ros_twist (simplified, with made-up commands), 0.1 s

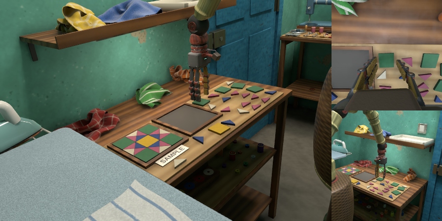R 642 111 813, 0 0 -100, 17 -98 0, 63. Camera -150 893 1273, 72 -54 -43, -63 -77 -9

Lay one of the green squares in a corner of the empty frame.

twist: {linear: {x: 0.002, y: -0.001, z: -0.054}, angular: {x: 0.00, y: 0.00, z: 0.00}}
gripper: {position: 0.063}
